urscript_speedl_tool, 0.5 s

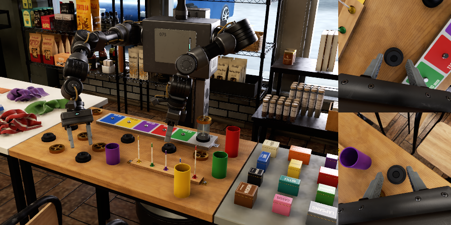R -319 603 1154, 21 85 -49, -92 0 -39, 54. L 1 604 1225, -21 98 2, 12 0 99, 54. Base. Camera 669, 0 38 92, 100 -1 0

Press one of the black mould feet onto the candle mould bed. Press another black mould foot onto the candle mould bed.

speedl(in_tool([-0.038, -0.001, 0.065, 0.01, -0.01, 0.01]), a=5) # right
rq_move(129) # right
speedl(in_tool([-0.016, 0.000, 0.074, 0.00, 0.00, 0.00]), a=5) # left
rq_move(131) # left
set_base([0.000, 0.000, 0.000])
